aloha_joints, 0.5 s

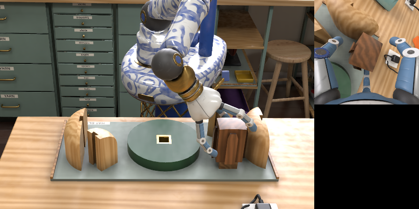R joints -49 55 -47 68 77 90 -27, 515 397 114, -27 60 -75, 91 42 0, 119, tips 0 -68 147, 58 33 147, -58 33 147. Torso joints 521. Camera 1491 591 794, -79 -32 -53, -39 92 3
[-0.863, 0.959, -0.827, 1.192, 1.348, 1.566, -0.477, 0.84, 0.000, -0.068, 0.147, 0.058, 0.033, 0.147, -0.058, 0.033, 0.147, 0.521]

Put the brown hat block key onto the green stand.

[-0.859, 0.978, -0.812, 1.207, 1.354, 1.543, -0.502, 0.75, 0.000, -0.064, 0.147, 0.053, 0.030, 0.147, -0.053, 0.030, 0.147, 0.522]
